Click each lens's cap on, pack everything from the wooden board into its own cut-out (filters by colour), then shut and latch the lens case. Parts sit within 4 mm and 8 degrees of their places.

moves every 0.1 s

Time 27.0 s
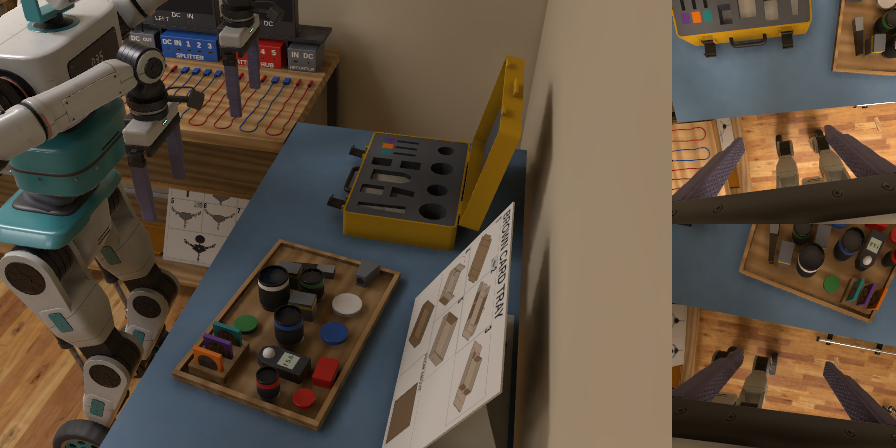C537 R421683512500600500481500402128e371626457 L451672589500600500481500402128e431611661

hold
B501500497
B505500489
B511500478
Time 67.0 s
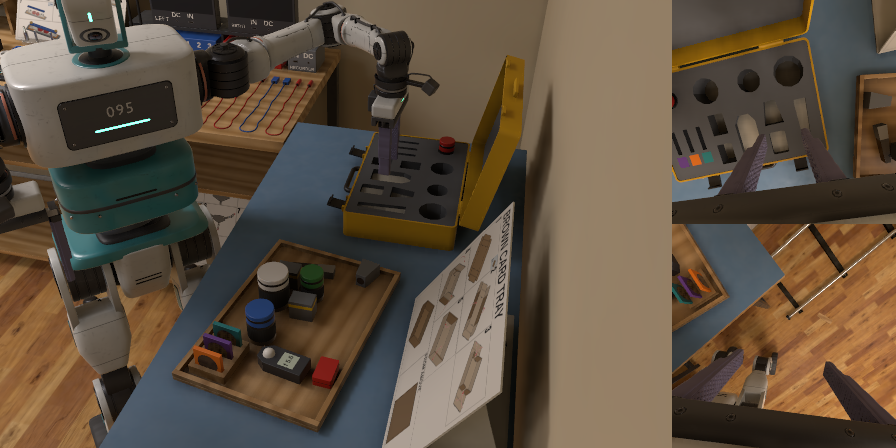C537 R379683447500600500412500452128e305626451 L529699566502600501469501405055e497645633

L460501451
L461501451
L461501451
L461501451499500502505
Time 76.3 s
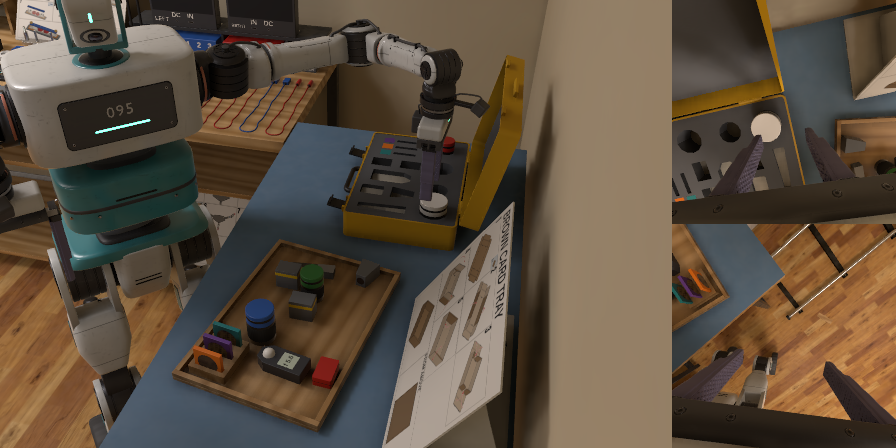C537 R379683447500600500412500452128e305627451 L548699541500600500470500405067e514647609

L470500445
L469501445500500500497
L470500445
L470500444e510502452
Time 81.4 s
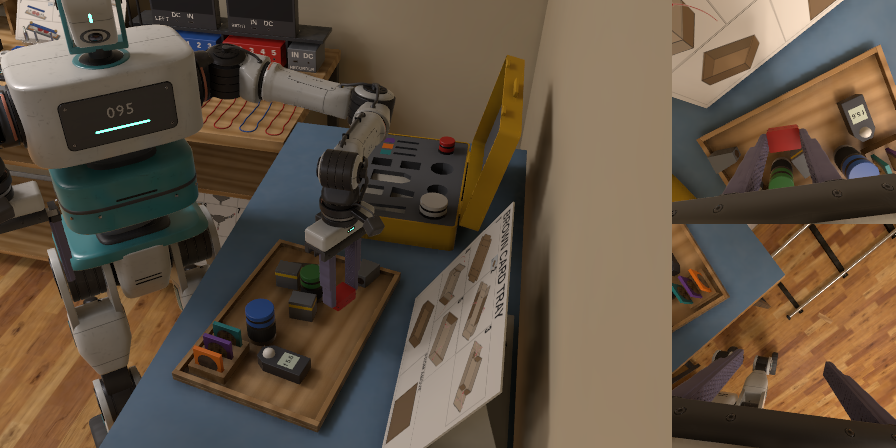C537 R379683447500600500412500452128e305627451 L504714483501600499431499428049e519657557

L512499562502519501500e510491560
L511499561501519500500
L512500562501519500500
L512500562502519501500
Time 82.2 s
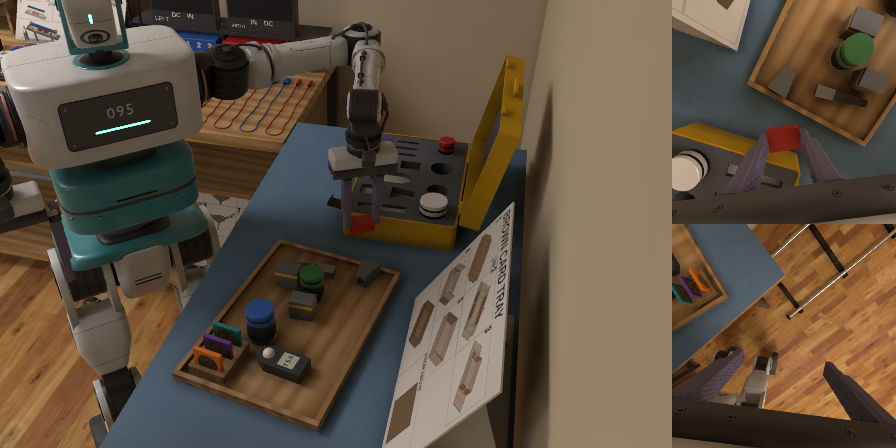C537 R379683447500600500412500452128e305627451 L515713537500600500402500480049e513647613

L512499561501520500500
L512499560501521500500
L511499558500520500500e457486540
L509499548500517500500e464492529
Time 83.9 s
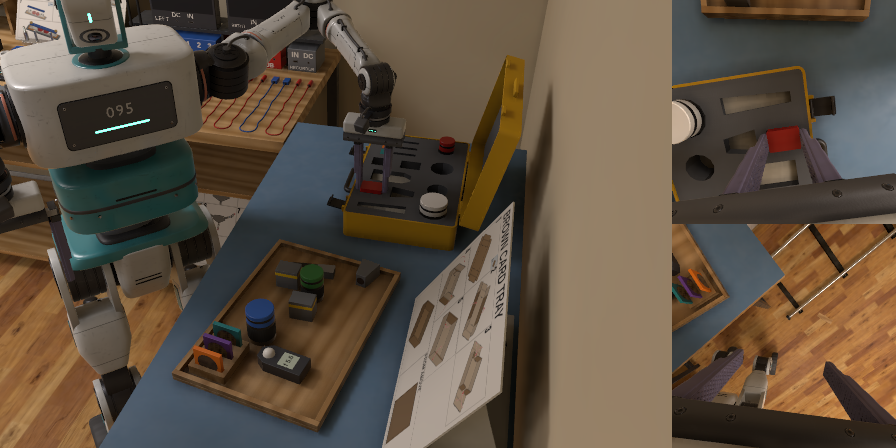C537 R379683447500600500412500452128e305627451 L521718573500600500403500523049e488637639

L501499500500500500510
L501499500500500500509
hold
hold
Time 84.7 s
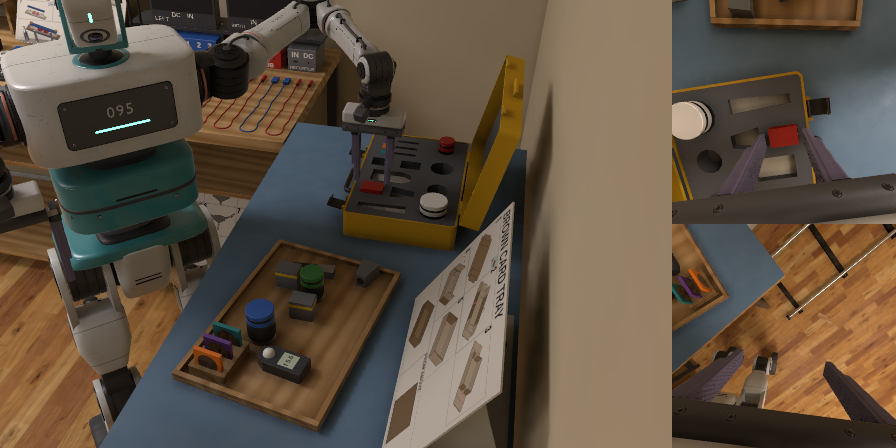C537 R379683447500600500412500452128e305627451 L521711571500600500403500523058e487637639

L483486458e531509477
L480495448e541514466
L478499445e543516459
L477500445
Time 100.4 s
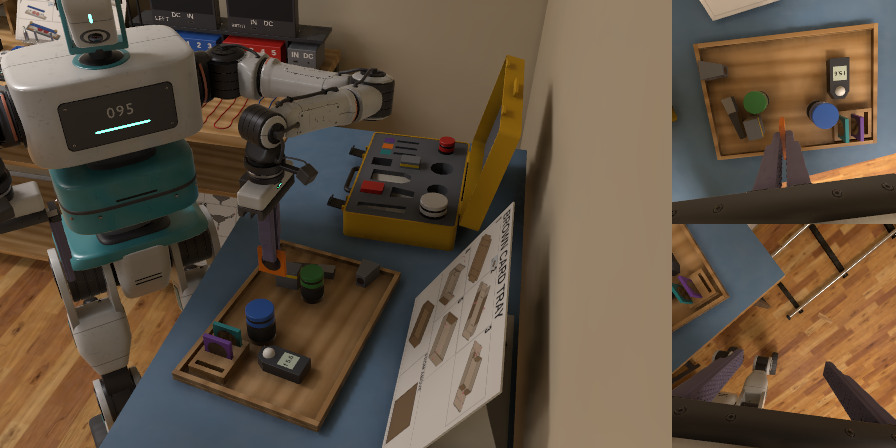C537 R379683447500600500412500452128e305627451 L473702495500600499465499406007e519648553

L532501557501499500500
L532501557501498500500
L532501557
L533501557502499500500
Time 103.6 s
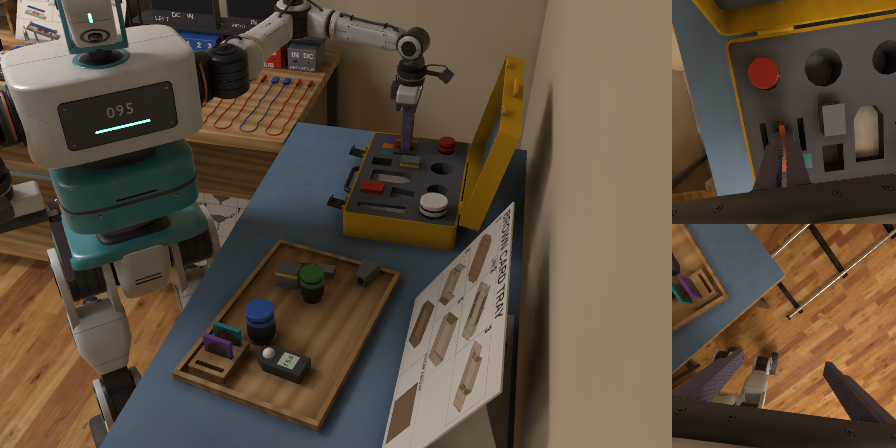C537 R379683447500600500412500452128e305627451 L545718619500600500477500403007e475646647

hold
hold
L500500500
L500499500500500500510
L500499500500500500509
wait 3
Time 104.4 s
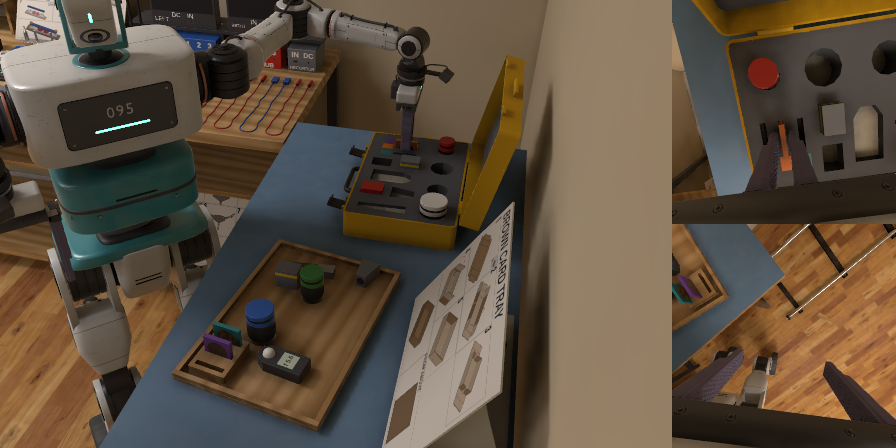C537 R379683447500600500412500452128e305627451 L545718619500600500477500403017e475646647

hold
L500497500
L500484500
L498471497
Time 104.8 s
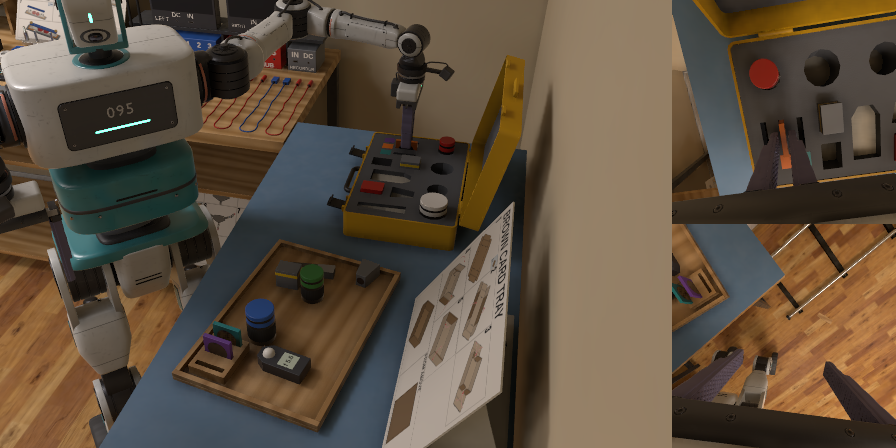C537 R379683447500600500412500452128e305627451 L545716619500600500477500403016e475645647

L488472480500501500500
L478481462e498500501
L472491452500502500500
L469498447
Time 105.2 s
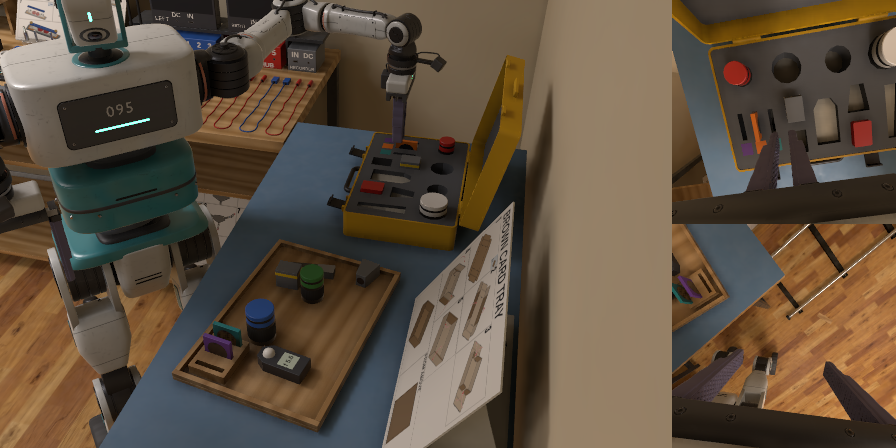C537 R379683447500600500412500452128e305626451 L536705605501600500475501403016e474644647

L468500446500501501500
L468500446499502501500e518502491
L468501445499502501500e523504489
L468501445499502501503e529502484
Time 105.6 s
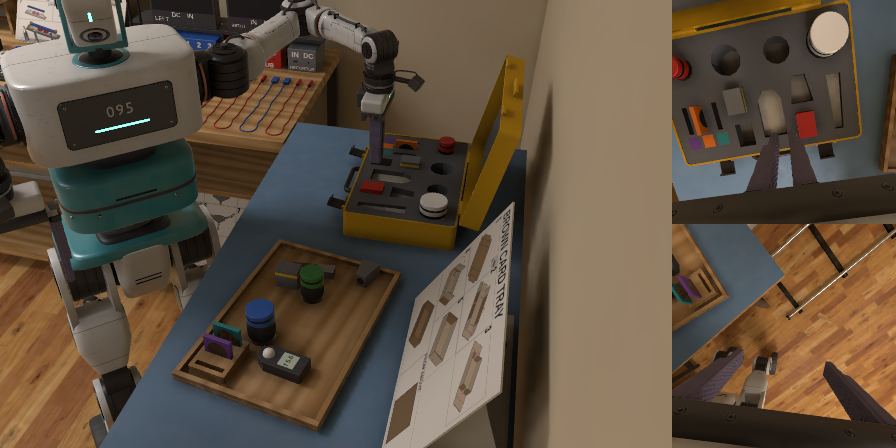C537 R379683447500600500412500452128e305626451 L522705581501600501473501404016e481644644

L468500446e533500480
L468500446499501501500e539501471
L468500445499502501500e543503465
L468501445499502501500e545504456
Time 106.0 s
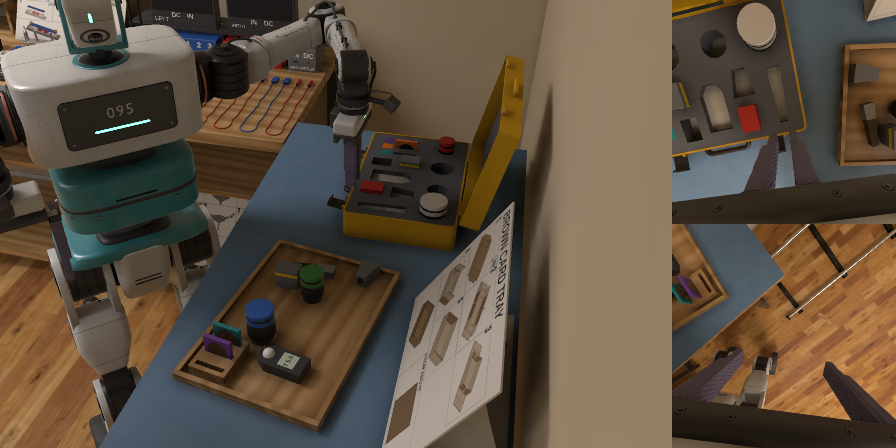C537 R379683447500600500412500452128e305627451 L508705558501600501471501404019e498645631

L468501446499502501500e544506447
L468500446
L468500445499501501500
L468500445499502501500
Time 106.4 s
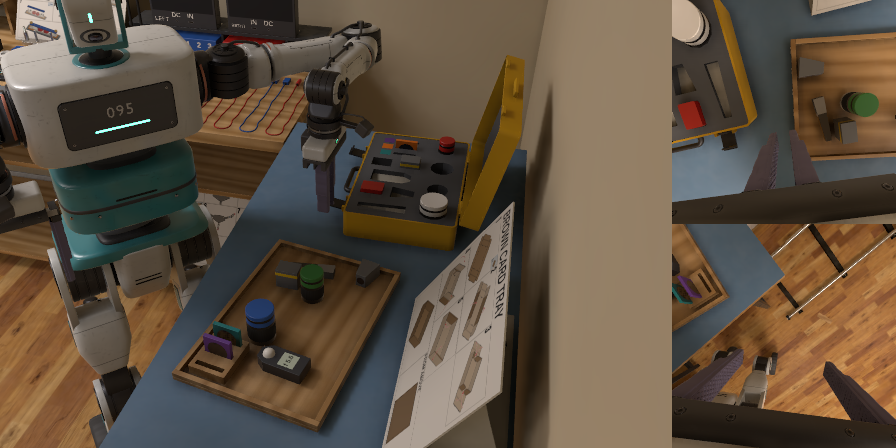C537 R379683447500600500412500452128e305626451 L494705534500600501469501405019e516647604

L468500446499502500500
L468500446499502500500
L468500446
L469500446499501501500e495501431
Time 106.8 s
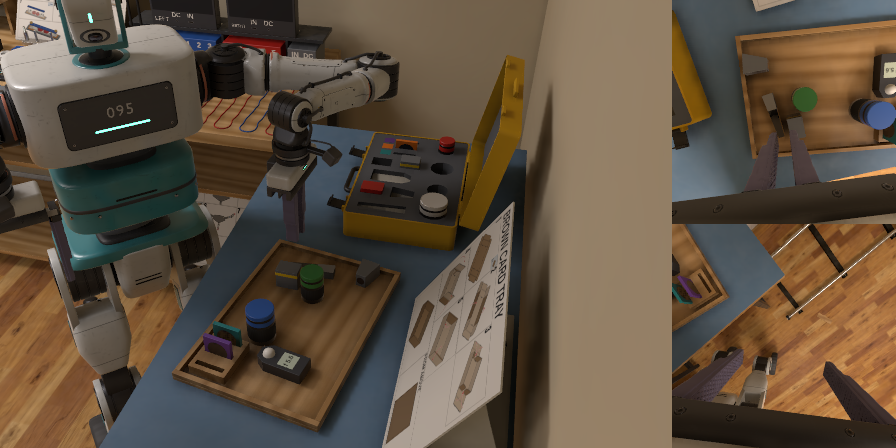C537 R379683447500600500412500452128e305626451 L480705510500600501466501406019e522650570

L469500446499502500500e489498435
L469500446499502500500
L469501446499502500500
L469501446
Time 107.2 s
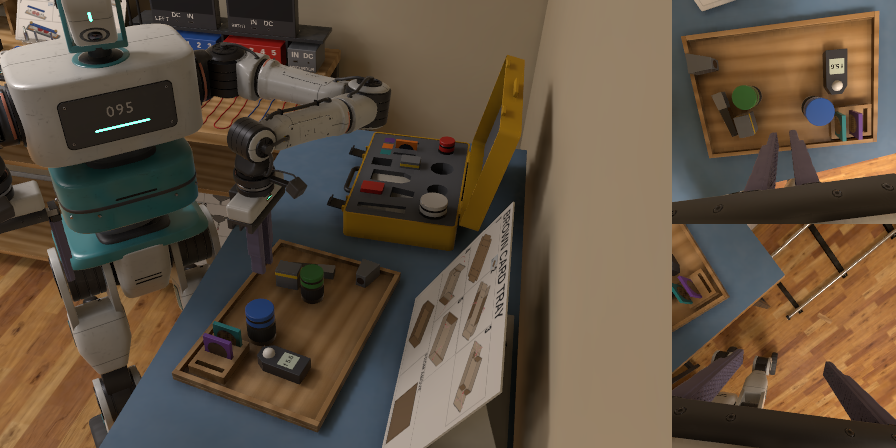C537 R379683447500600500412500452128e305626451 L465705486500600501464501407019e514650541

L469500445498502500500
L471502449
L480512464499501500500
L490520480499501500500
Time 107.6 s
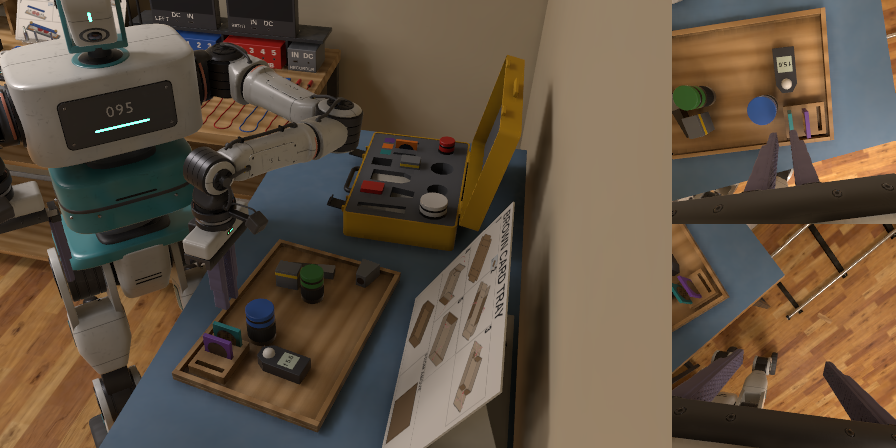C537 R379683447500600500412500452128e305626451 L453708466501600501462501408019e501651522

L497515492e497504497
L501505498
L501500499
hold
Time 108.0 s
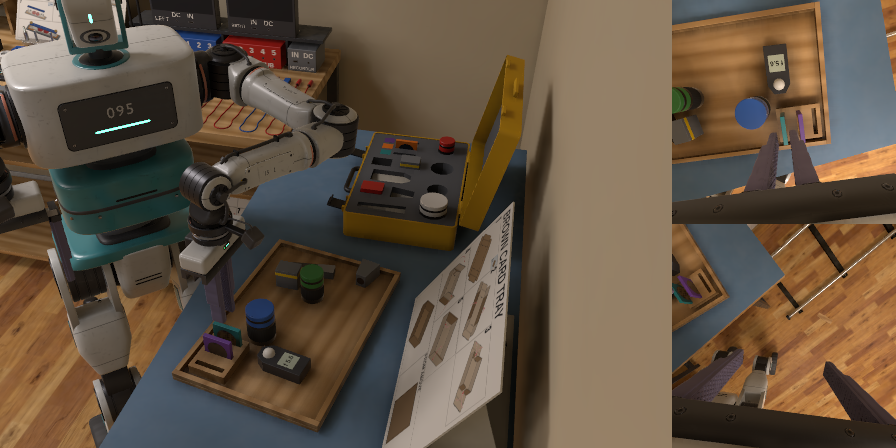C537 R379683447500600500412500452128e305627451 L452711464500600500461500408019e500652521

hold
hold
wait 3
L501515500500501500500
L502528500
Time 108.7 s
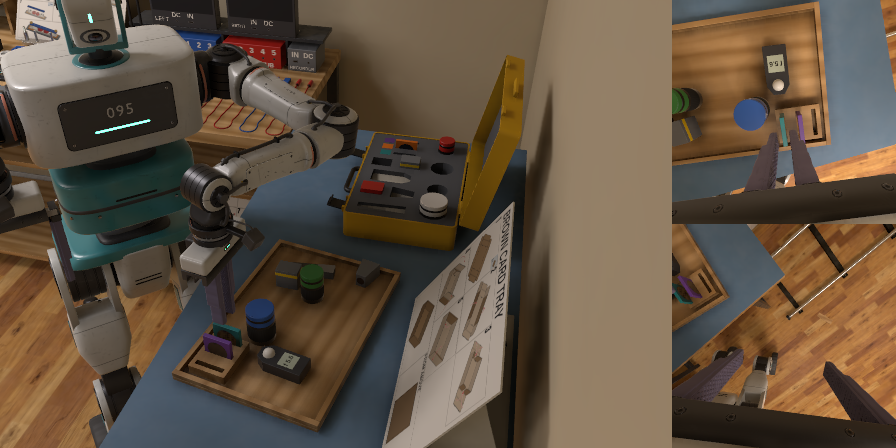C537 R379683447500600500412500452128e305627451 L452714464500600500461500408019e500653521

L502527500
L501518500
L500509500
L500503500
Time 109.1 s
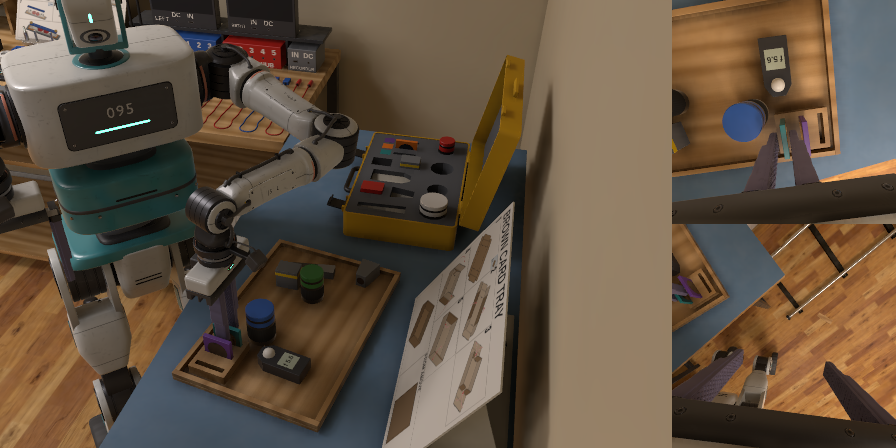C537 R379683447500600500412500452128e305627451 L453723464500600500461500408019e500658522

hold
L500500500500500500481
hold
hold
hold
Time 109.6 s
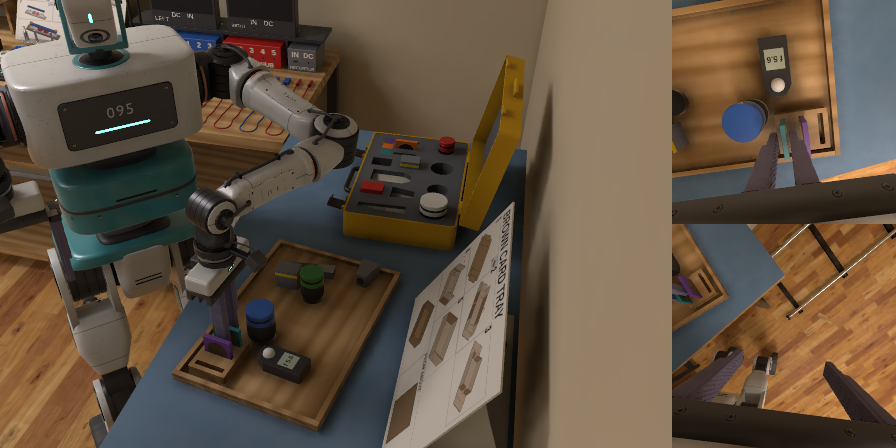C537 R379683447500600500412500452128e305627451 L453723464500600500461500408015e500658522

hold
hold
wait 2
L500483500
L500465501
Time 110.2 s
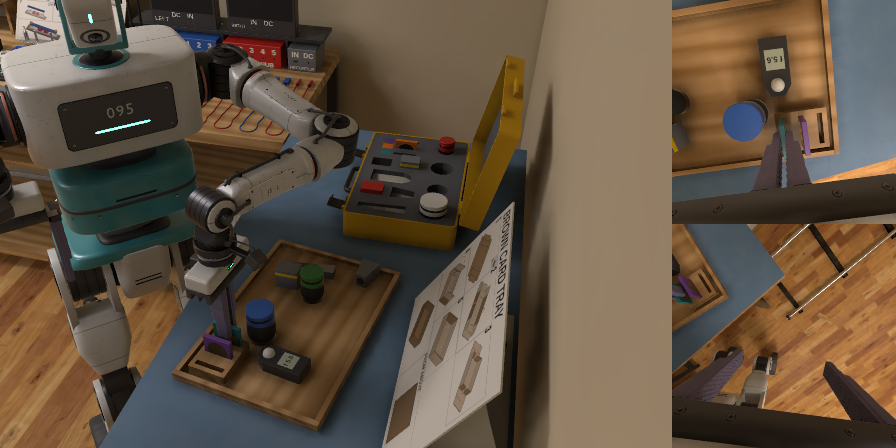C537 R379683447500600500412500452128e305627451 L453720464500600500461500408007e500657522

L501451503e503475501
L505447509e506472504
L516464526500499500500e519483521
L527487545e531498540
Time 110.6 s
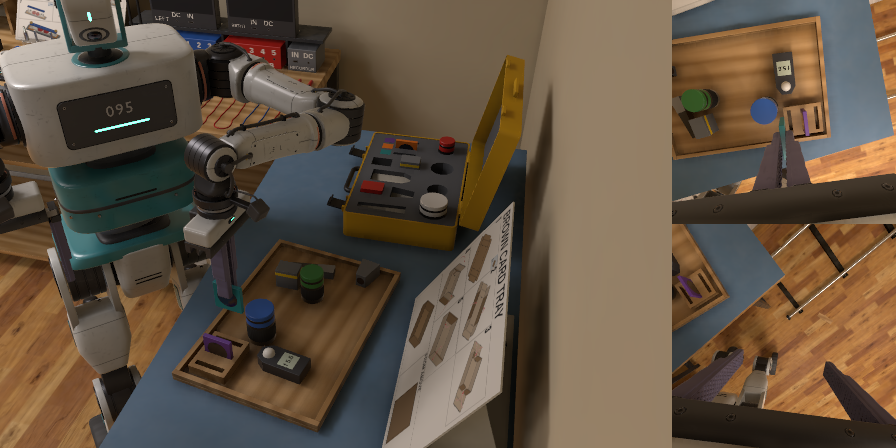C537 R379683447500600500412500452128e305626451 L456700469501600499461499408007e504647526

L533498554501498501500e534503550
L534500555e530502554
L533500555502498500500
L532501555502498500500
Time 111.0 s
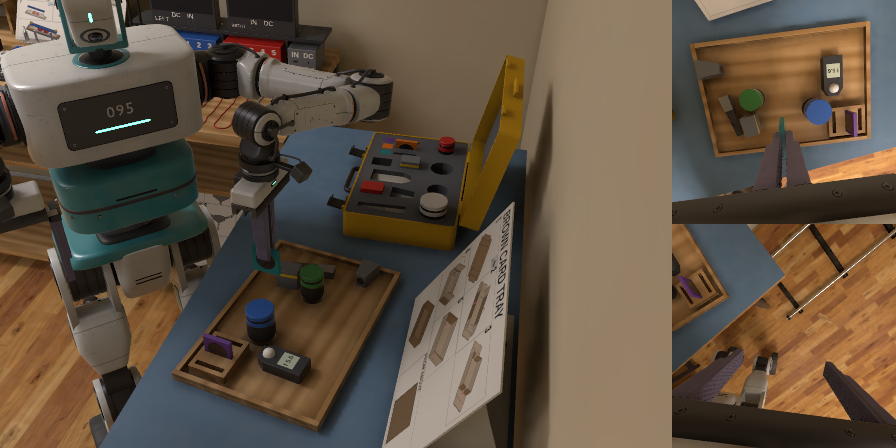C537 R379683447500600500412500452128e305626451 L469699490500600499463499407007e518648550

L533502555501498500500
L533501555501498500500
L533501555501498500500
L533501555
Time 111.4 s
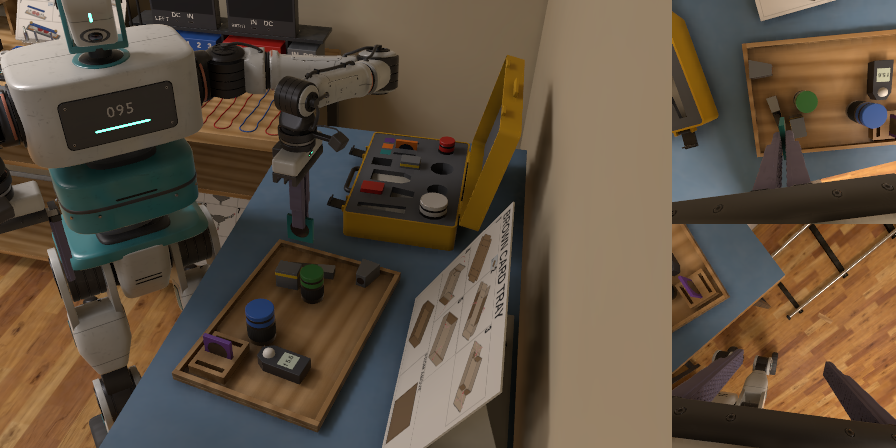C537 R379683447500600500412500452128e305626451 L486700517500600499466499406007e522648582

L533501555501498500500
L533501555
L533501555502498500500
L533500555e464496560
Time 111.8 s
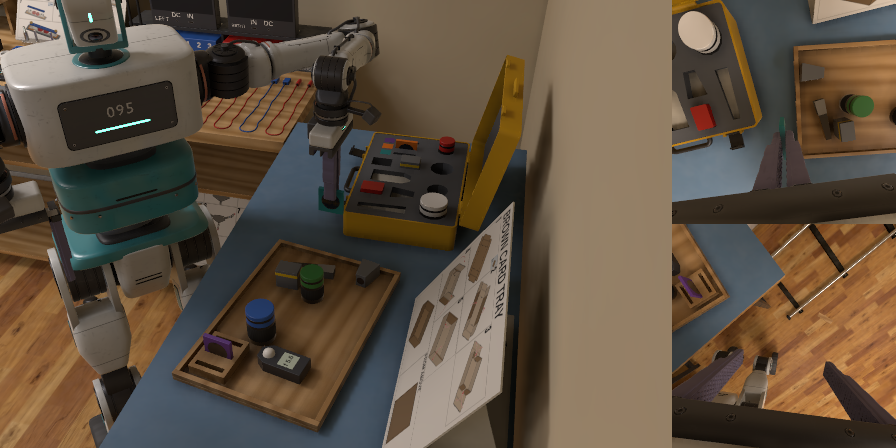C537 R379683447500600500412500452128e305626451 L500700541499600499469499405007e511646615

L533500554501498499500e460499553
L533500554e458499546
L534500555501498500500e460499537
L534500555e463498529
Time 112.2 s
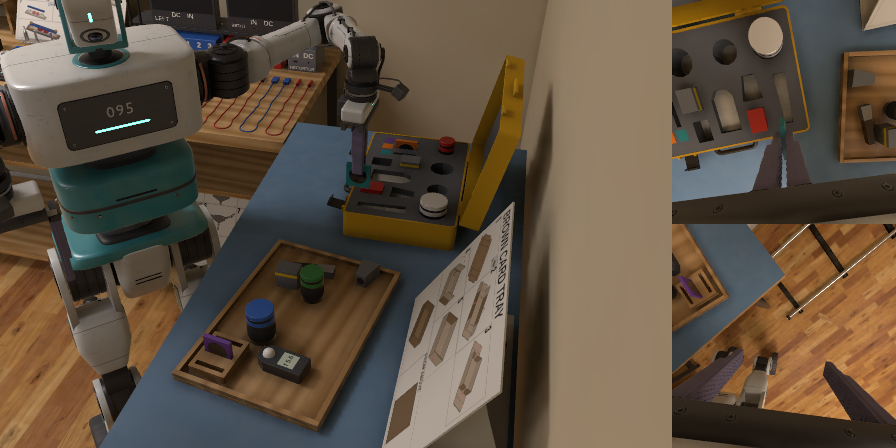C537 R379683447500600500412500452128e305626451 L515700565499600499472499404007e493645636

L534500554501498499500e467499523
L534500554e473501517
L534500554501498499500e479501512
L534501555501498499500e483500509
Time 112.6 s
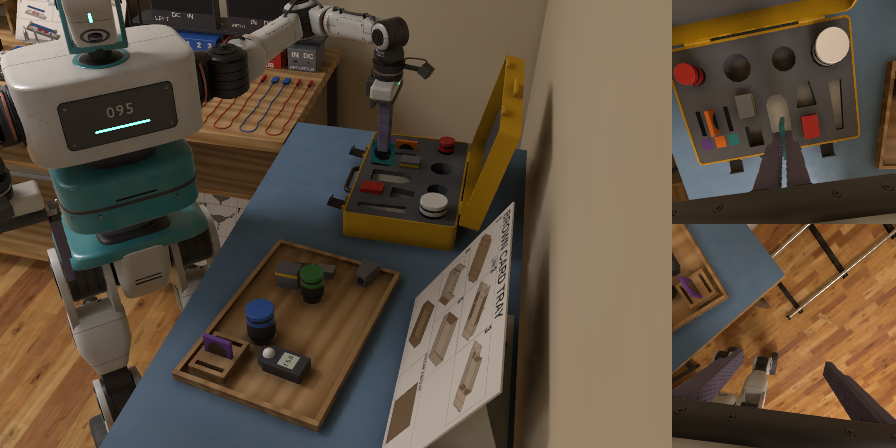C537 R379683447500600500412500452128e305627451 L530700589499600499474499403007e480645644

L534501555501498499500e490500505
L532503551
L522513536501499499500
L512521519
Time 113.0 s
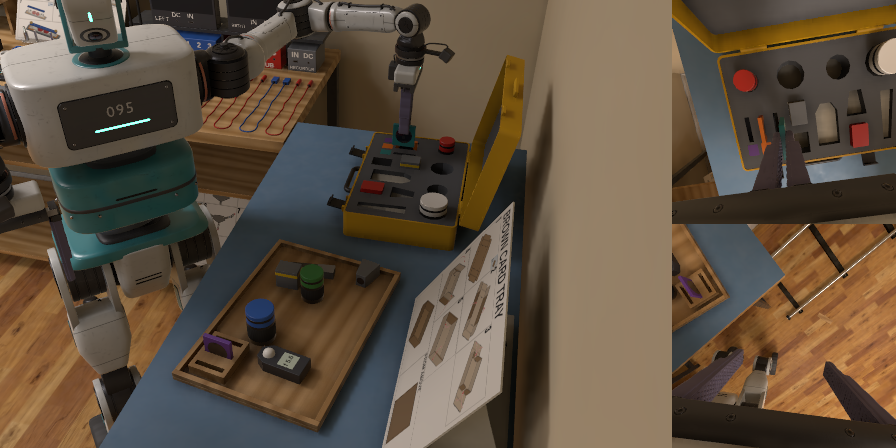C537 R379683447500600500412500452128e305626451 L542702610499600499476499403007e477645646

L506515507501499499500
L502505502
hold
hold
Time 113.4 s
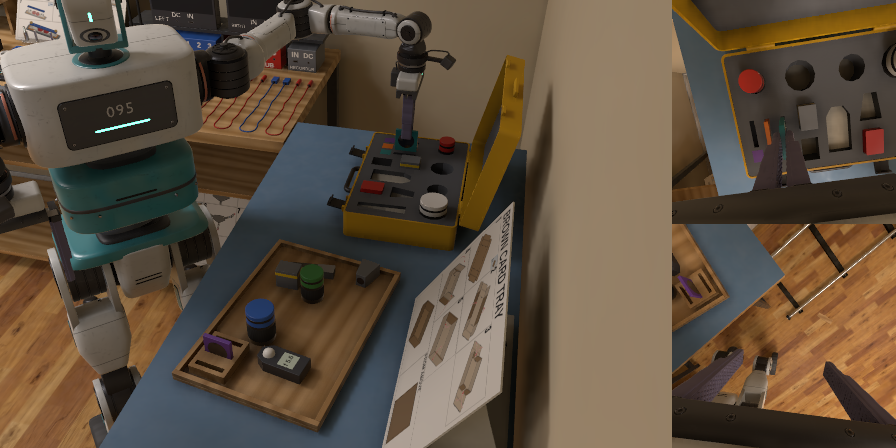C537 R379683447500600500412500452128e305626451 L544706612500600500477500403007e477646646

hold
L499506500
L498513500
L498519500
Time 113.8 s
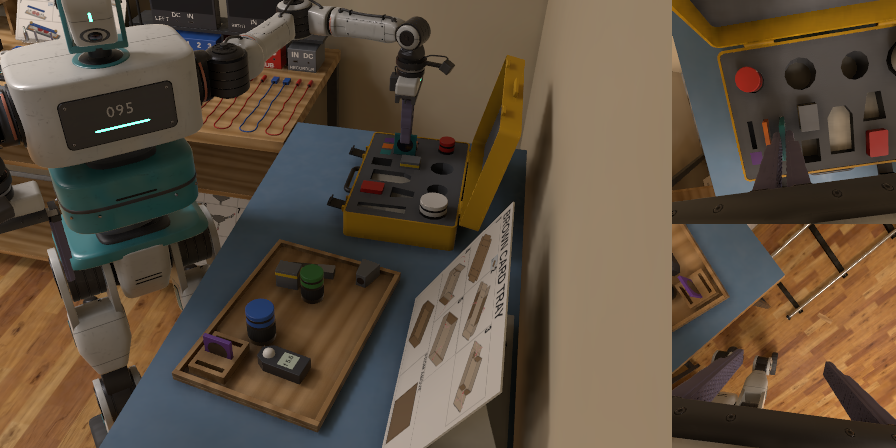C537 R379683447500600500412500452128e305626451 L543710612500600500477500403007e476646646

L499521500
L500519500
L501515500
L500508500
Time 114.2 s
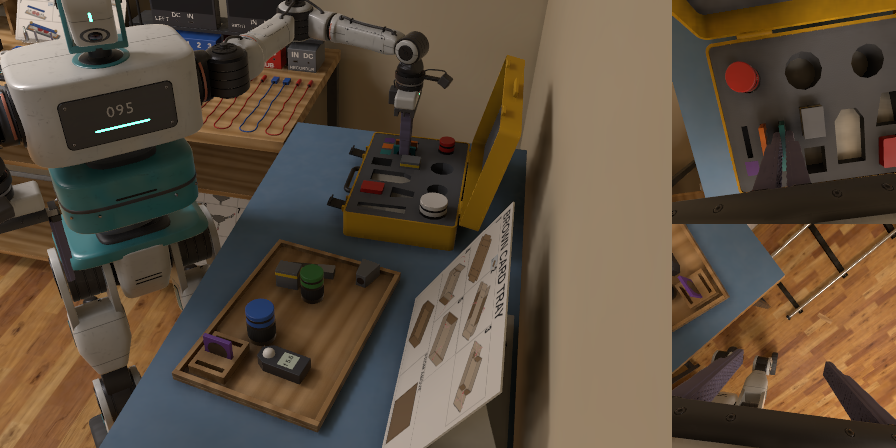C537 R379683447500600500412500452128e305626451 L543718612500600500477500403007e476647646

hold
hold
L500502500500500500510
L500502500500500500509e500503500
Le500503500
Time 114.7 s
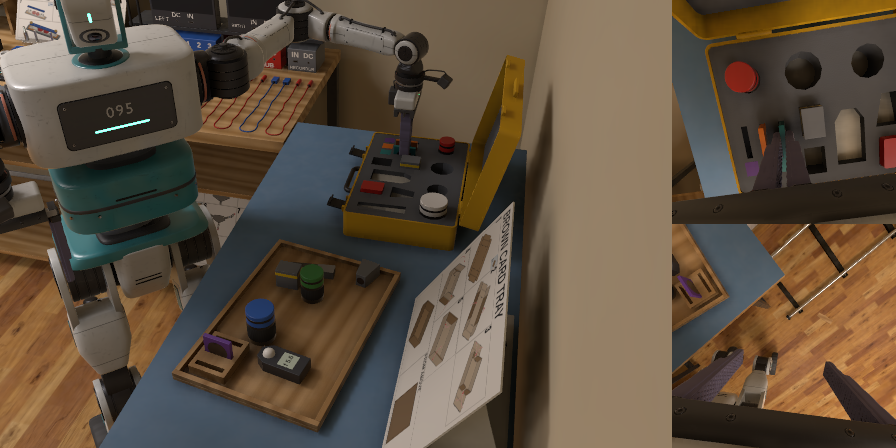C537 R379683447500600500412500452128e305627451 L543718612500600500477500403007e476648646

hold
hold
hold
L500490500
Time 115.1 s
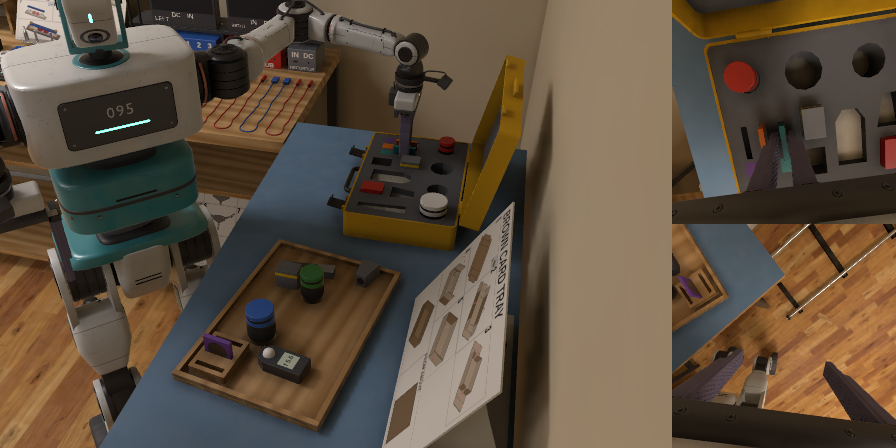C537 R379683447500600500412500452128e305627451 L543718612500600500477500403016e476648646

L500474500
L495463492500500500504
L486462477e502497499
L476472462501501501507
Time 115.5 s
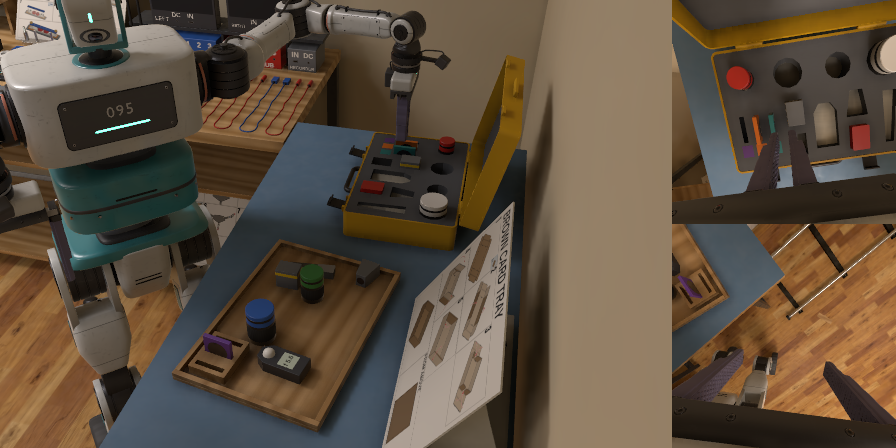C537 R379683447500600500412500452128e305626451 L539703605501600500477500403016e476646646

L470487452
L466497447500501501509
L465500445e516501492
L465501444499500501512e523503488
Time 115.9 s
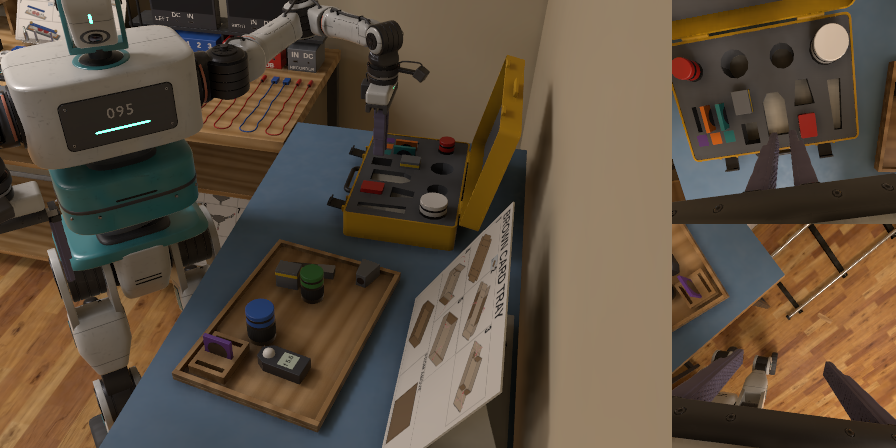C537 R379683447500600500412500452128e305627451 L524701582501600501476501403027e481645644

L465501444e530502482
L465501444499501501503e535500476
L465501444e539500470
L465500444499501501503e543500460
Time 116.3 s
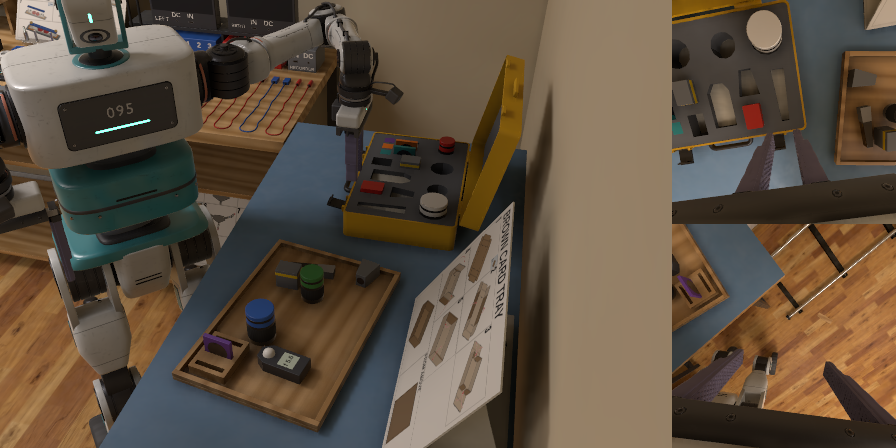C537 R379683447500600500412500452128e305627451 L509701558501600501475501403034e496645633

L465500444e545503450
L465501444499500501503
L465500444
L465500444499501501500
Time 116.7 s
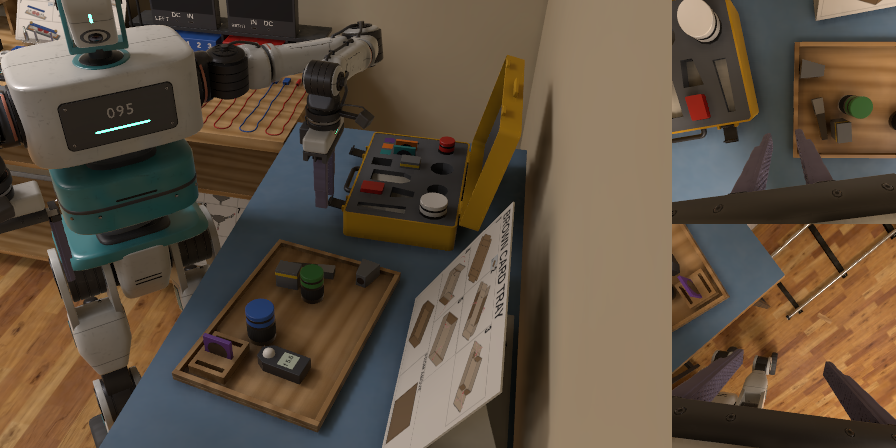C537 R379683447500600500412500452128e305627451 L495701537500600501475501403037e515647607

L465500444e524504422
L466505445499501500506e514503423
L467513448e505505429
L475522461
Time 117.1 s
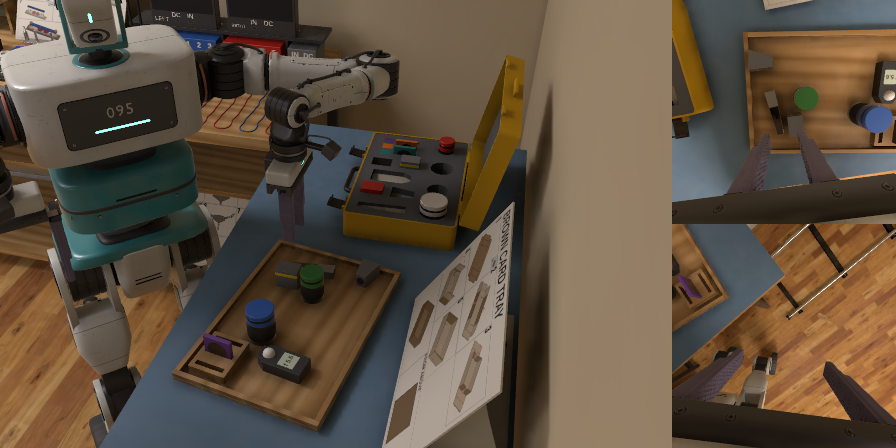C537 R379683447500600500412500452128e305626451 L479705511501600501473501404043e522649573

L487529480
L496526493
L499513499
hold
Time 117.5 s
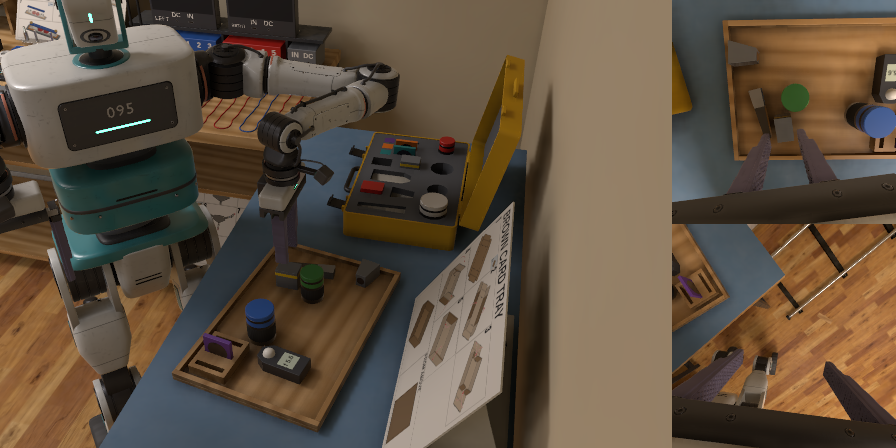C537 R379683447500600500412500452128e305627451 L477713508500600500473500404043e521653568

hold
hold
L502510499
L502519498
L501522499
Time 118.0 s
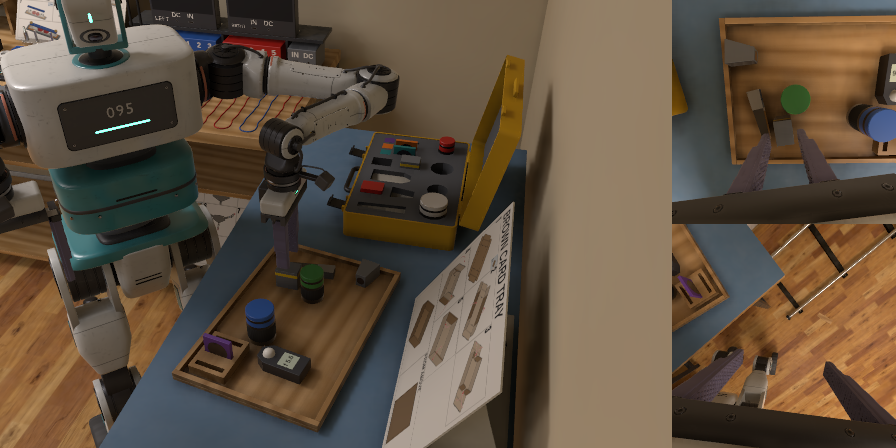C537 R379683447500600500412500452128e305627451 L477716508500600500473500404043e521655568

L501521500
L501517500
L500511500
L500505500
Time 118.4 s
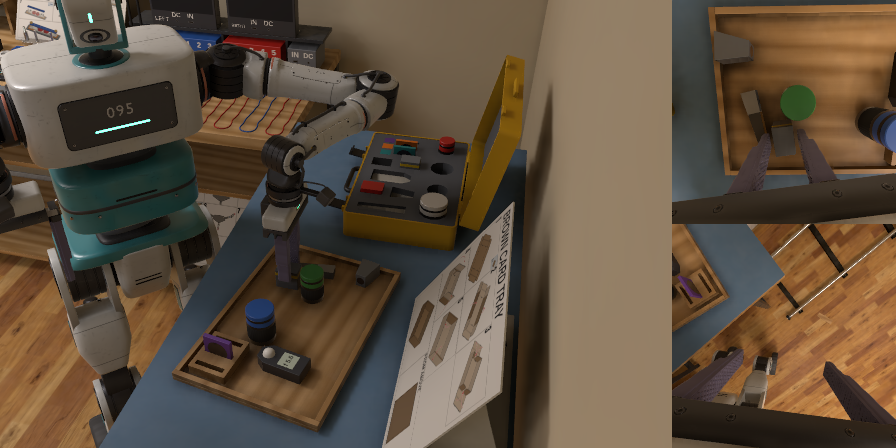C537 R379683447500600500412500452128e305627451 L478725507500600500473500404043e521658569

hold
hold
L500500500500500500460
L500500500500500500460
L500500500500500500460
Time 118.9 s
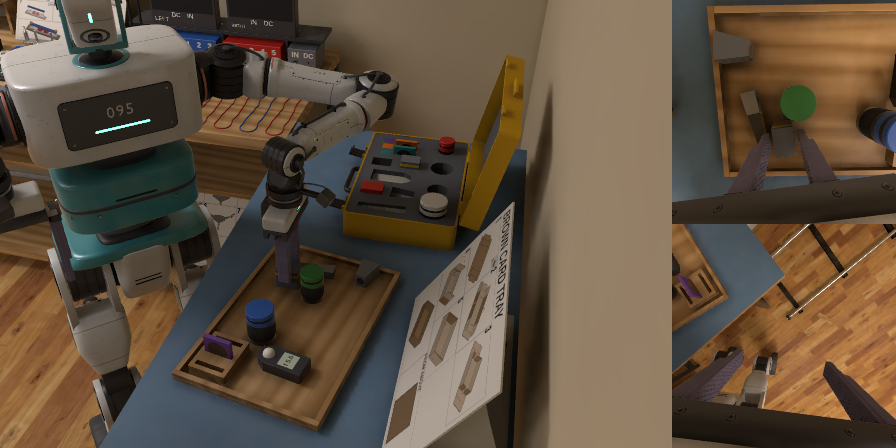C537 R379683447500600500412500452128e305627451 L478725508500600500473500404043e521658569

hold
L500500500500500500461
hold
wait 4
L500485500
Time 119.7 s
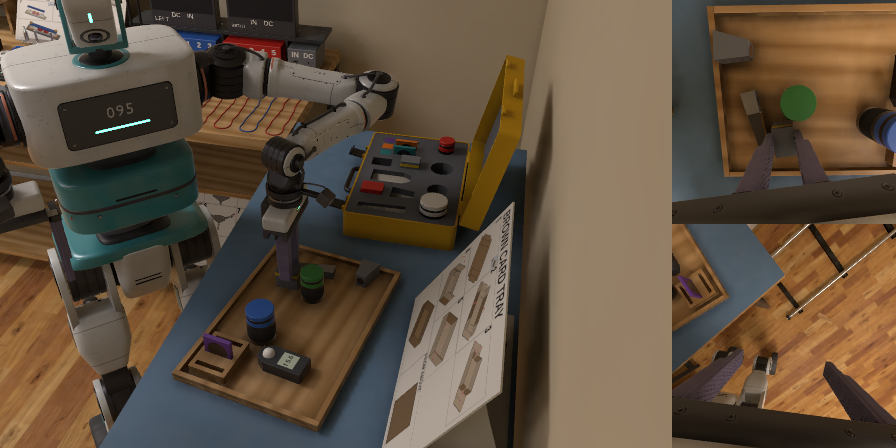C537 R379683447500600500412500452128e305627451 L478724508500600500473500404031e521658569

L501469503
L508460515
L515460529
L522474541
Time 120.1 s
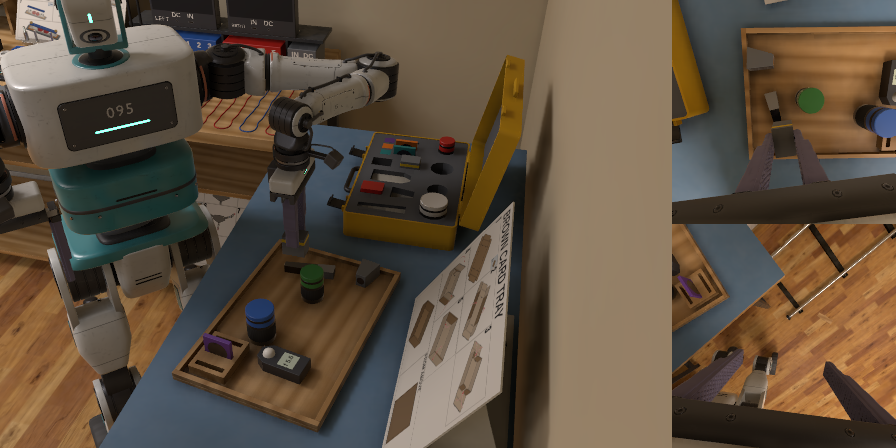C537 R379683447500600500412500452128e305627451 L483708516500600499473499404031e522652577

L527489550501499500500
L528497553
L528500554
L528501554
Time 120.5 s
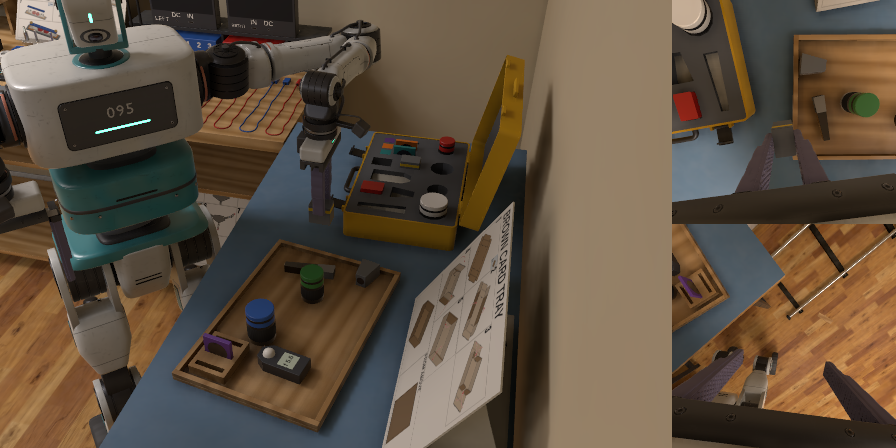C537 R379683447500600500412500452128e305627451 L495707540500600499474499403031e514647609

L528500553501499500500e460493563
L528499553
L529500553
L529500554
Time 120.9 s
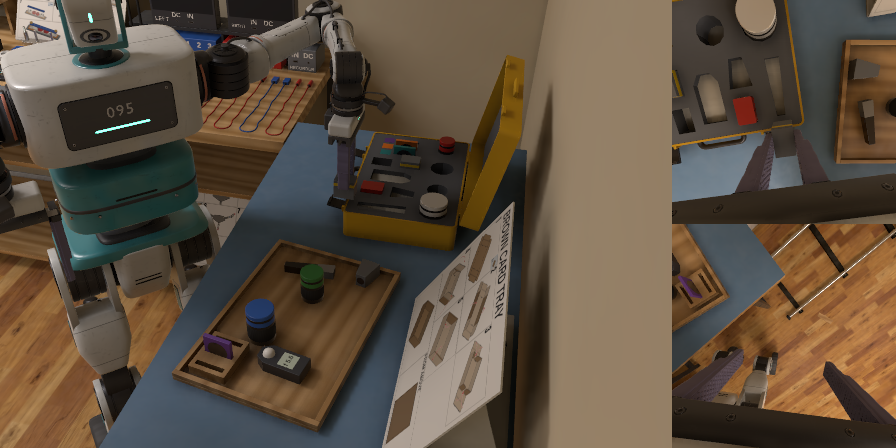C537 R379683447500600500412500452128e305627451 L508707564499600499475499403031e494644635

L529499553501499499500
L529500553e461499523
L529500553501499500500e467504518
L528500553
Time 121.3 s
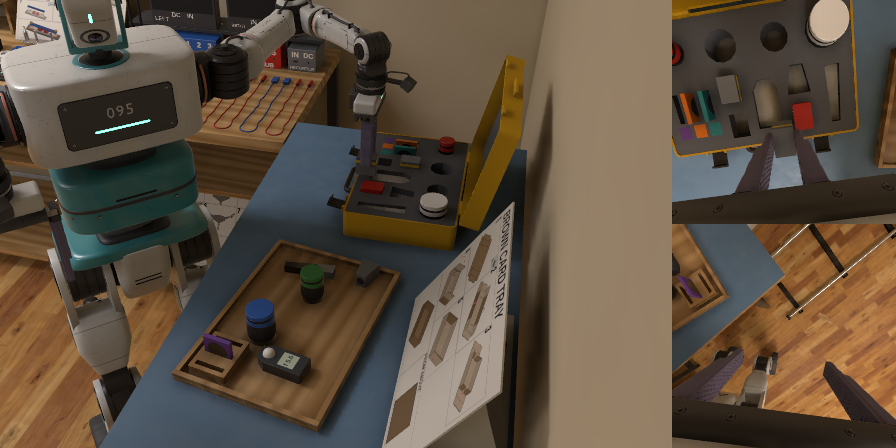C537 R379683447500600500412500452128e305627451 L521706587499600499476499403031e476643646

L527500551
L522503540
L515506527501499499500
L508505513
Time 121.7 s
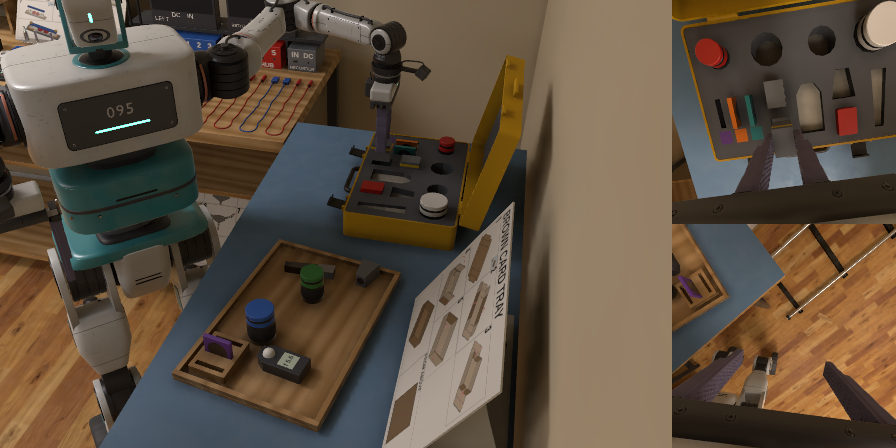C537 R379683447500600500412500452128e305627451 L529708603499600500477500403031e469643649

hold
hold
hold
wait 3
L500499499
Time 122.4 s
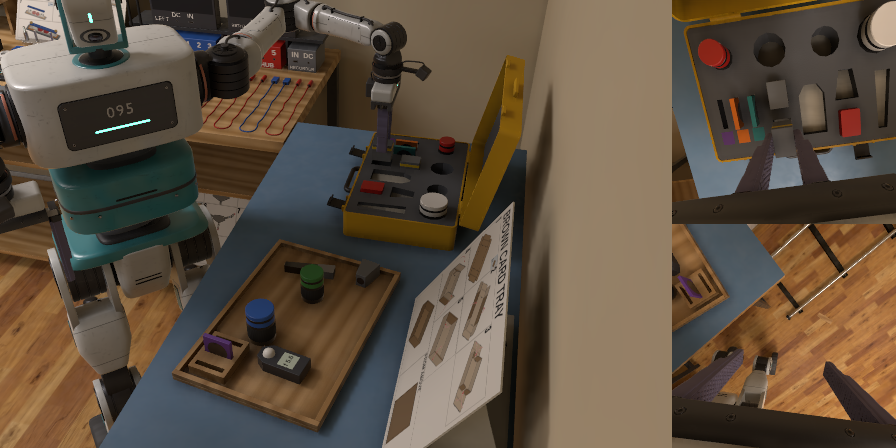C537 R379683447500600500412500452128e305627451 L529709603500600500477500403031e469643649

hold
hold
hold
L500506501
L499512502e498505501
